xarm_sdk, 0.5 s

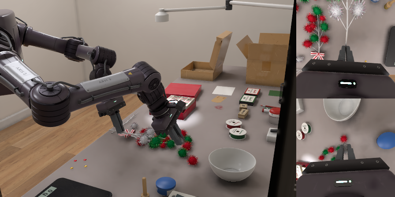R 612 -353 114, 45 -3 -89, -69 -65 -32, 11. L 446 -183 108, 21 -29 -94, -73 -68 4, 3. Camera 240 -1247 638, 27 89 -36, 95 -31 -5
right.set_servo_cartesian([612.4, -353.4, 114.0, -160.1, -18.3, -52.9])
right.set_gripper_position(88)
left.set_servo_cartesian([445.7, -182.7, 107.8, 177.3, -20.5, -46.3])
left.set_gripper_position(26)

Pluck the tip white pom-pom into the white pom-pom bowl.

right.set_servo_cartesian([633.6, -372.4, 120.8, -162.1, -21.6, -49.3])
right.set_gripper_position(0)
left.set_servo_cartesian([435.8, -171.8, 100.5, 177.7, -20.9, -48.7])
left.set_gripper_position(0)
